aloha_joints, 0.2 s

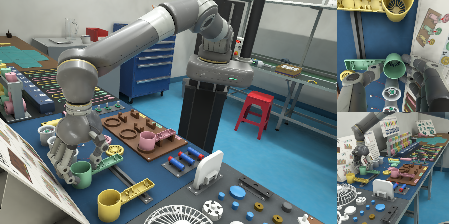R joints 11 69 -34 58 17 73 -28, 699 -326 48, 0 1 -100, 81 -59 0, 49, tips 0 -33 175, 30 30 177, 0 39 178, -30 30 177. Torso joints 810. Base. Camera 1206 -52 502, -90 -10 -42, -16 98 12
[0.191, 1.205, -0.601, 1.021, 0.293, 1.278, -0.497, 0.32, 0.000, -0.033, 0.175, 0.030, 0.030, 0.177, 0.000, 0.039, 0.178, -0.030, 0.030, 0.177, 0.810, 0.000, 0.000, 0.000]

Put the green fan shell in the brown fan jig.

[0.171, 1.176, -0.636, 1.041, 0.301, 1.309, -0.521, 0.22, 0.000, -0.022, 0.172, 0.030, 0.027, 0.176, 0.000, 0.026, 0.176, -0.030, 0.026, 0.176, 0.810, 0.000, 0.000, 0.000]
